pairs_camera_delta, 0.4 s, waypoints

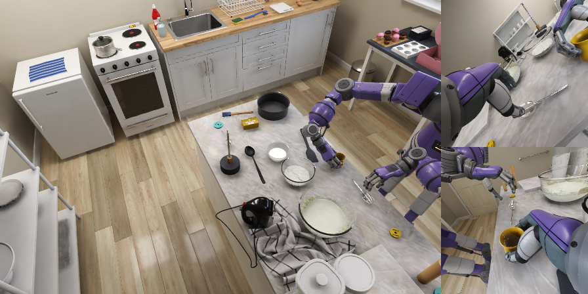R 629 68 1461, 75 44 48, 0 74 -67, 45, tips 15 16 124, 21 76 125, 4 78 125, -13 73 122. L 711 180 1284, -24 79 56, 95 9 28, 54, tips 15 -12 124, 21 -81 126, 4 -81 125, -12 -82 122. Base. Camera 1209, -7 -67 -73

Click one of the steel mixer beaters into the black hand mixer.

R: position x=+0 y=+0 z=+0 rotation rx=+0.0 ry=-0.1 rz=+0.1 grip=-15 thumb thumb_x=+0 thumb_y=+11 thumb_z=-2 index index_x=+0 index_y=-6 index_z=-1 middle middle_x=+0 middle_y=-3 middle_z=-1 ring ring_x=+0 ring_y=-2 ring_z=+0 | L: position x=+0 y=+7 z=+4 rotation rx=+0.1 ry=+0.0 rz=-0.1 grip=-1 thumb thumb_x=+0 thumb_y=+0 thumb_z=+0 index index_x=+0 index_y=+1 index_z=+0 middle middle_x=+0 middle_y=+0 middle_z=+0 ring ring_x=+0 ring_y=+0 ring_z=+0
